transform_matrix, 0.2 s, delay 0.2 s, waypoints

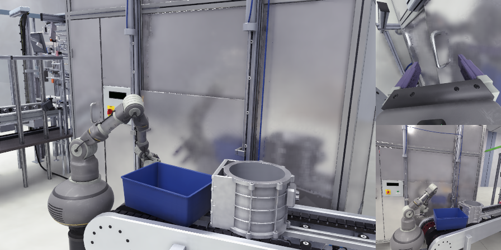R 450 -132 248, 70 17 -70, 71 0 71, 94. Camera -1010 -1351 931, 81 54 -21, 56 -83 2
matrix: -0.126 0.706 0.697 0.450 0.985 0.004 0.174 -0.132 0.120 0.709 -0.695 0.248; gripper: 0.094

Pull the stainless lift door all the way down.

done
